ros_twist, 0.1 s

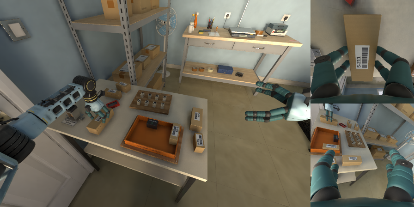R 444 -385 1092, 68 65 -33, 73 -55 41, 112, tips 19 -66 131, 19 66 131, -19 66 131, -19 -66 131. L 588 283 870, 0 1 -100, -35 -94 -1, 53, tips 18 34 131, 19 -35 131, -19 -35 131, -19 34 131. Base. Camera 136 -5 1386, 73 -3 -69, -5 -100 0

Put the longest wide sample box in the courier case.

right_twist: {linear: {x: 0.000, y: 0.000, z: 0.000}, angular: {x: 0.00, y: 0.00, z: 0.00}}
right_gripper: {position: 0.112}
right_thumb: {thumb_x: 0.000, thumb_y: 0.000, thumb_z: 0.000}
right_index: {index_x: 0.000, index_y: 0.000, index_z: 0.000}
right_middle: {middle_x: 0.000, middle_y: 0.000, middle_z: 0.000}
right_ring: {ring_x: 0.000, ring_y: 0.000, ring_z: 0.000}
left_twist: {linear: {x: 0.000, y: 0.000, z: 0.000}, angular: {x: 0.00, y: 0.00, z: 0.00}}
left_gripper: {position: 0.038}
left_thumb: {thumb_x: 0.000, thumb_y: 0.000, thumb_z: 0.000}
left_index: {index_x: 0.000, index_y: 0.000, index_z: 0.000}
left_middle: {middle_x: 0.000, middle_y: 0.000, middle_z: 0.000}
left_ring: {ring_x: 0.000, ring_y: 0.000, ring_z: 0.000}
cmd_vel: {linear: {x: 0.000, y: 0.000}, angular: {z: 0.00}}
